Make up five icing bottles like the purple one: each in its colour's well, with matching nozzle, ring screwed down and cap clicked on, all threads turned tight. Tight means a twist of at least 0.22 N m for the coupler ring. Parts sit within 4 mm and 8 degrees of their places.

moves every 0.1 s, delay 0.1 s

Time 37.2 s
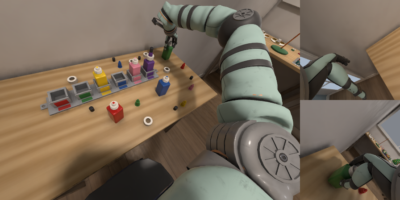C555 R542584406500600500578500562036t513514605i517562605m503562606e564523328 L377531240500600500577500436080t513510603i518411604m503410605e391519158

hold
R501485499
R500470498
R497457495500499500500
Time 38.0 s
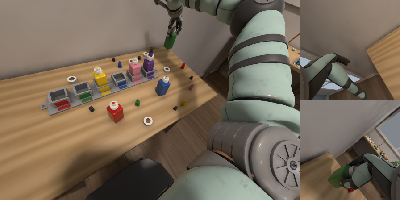C555 R538559402500600500574500567036t513514605i517562605m503562606e565510323 L377531240500600500577500436080t513510603i518411604m503410605e391519158

R467470469500486500500
R463480465500484500500
R460488463499483500500
R459494463499482500500
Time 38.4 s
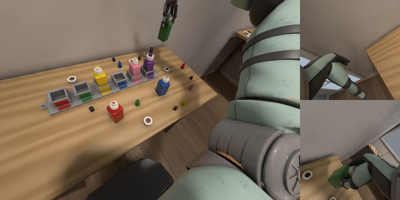C555 R523548388500600501557499582036t513514605i517562605m503562606e567503319 L377531240500600500577500436080t513510603i518411604m503410605e391519158

R459497463499482500500
R459497462499482501500
R459497462500482501500
R459497462500482501500
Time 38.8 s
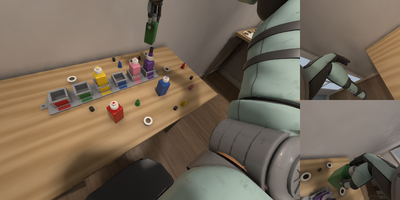C555 R504547372500600501533499594036t513514605i517562605m503562606e565500318 L377531240500600500577500436080t513510603i518411604m503410605e391519158

R459497462499483500500
R459497463499483500500
R458497463499482501500
R459498463499482501500
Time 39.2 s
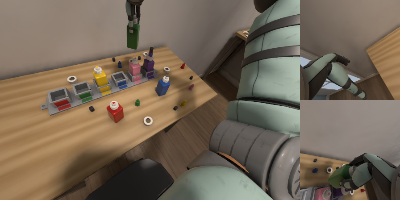C555 R486546356500600501507499600036t513514605i517562605m503562606e558498318 L377531240500600500577500436080t513510603i518411604m503410605e391519158

R459498463499482501500
R459498462499482501500
R459498462500482501500
R459502463500482500500
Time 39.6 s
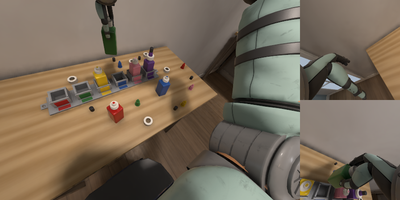C555 R468545340500600500480500598036t513514605i517562605m503562606e547496317 L377531240500600500577500436080t513510603i518411604m503410605e391519158

R460507464499482500500
R463516466499484501500
R467526469499485501500
R475537477499488501500
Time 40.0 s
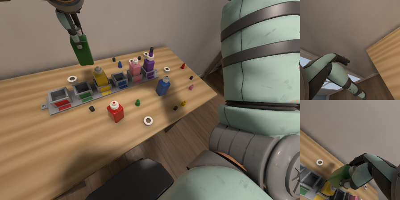C555 R452549327501600501458500591036t513514605i517562605m503562606e537497316 L377531240500600500577500436080t513510603i518411604m503410605e391519158

R483542484499493501500
R492536491499496501500
R498525496
R500512498
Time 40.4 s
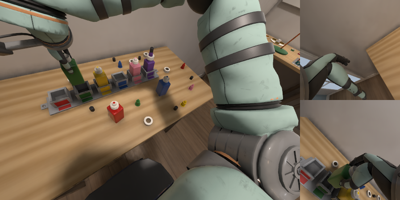C555 R444567319500600500447500585036t513514605i517562605m503562606e527506319 L377531240500600500577500436080t513510603i518411604m503410605e391519158

R501503499
hold
hold
hold
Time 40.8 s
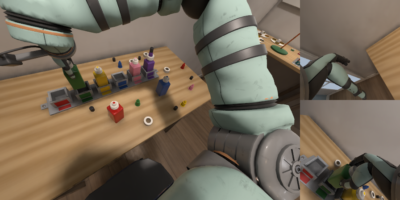C555 R444569319500600500447500585036t513514605i517562605m503562606e527507319 L377531240500600500577500436080t513510603i518411604m503410605e391519158

hold
R502498500
hold
R502498500
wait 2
R502506500500499500500
R503514500501498500500
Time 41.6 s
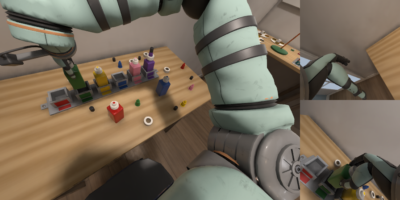C555 R444570319500600500447500585036t513514605i517562605m503562606e527507320 L377531240500600500577500436080t513510603i518411604m503410605e391519158

R503518500
R502518500500499501500
R501516499
R501514499
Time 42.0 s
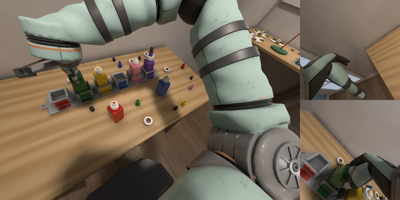C555 R444578319500600500445499583036t513514605i517562605m503562606e526512322 L377531240500600500577500436080t513510603i518411604m503410605e391519158

R501507500
R502501500
hold
hold
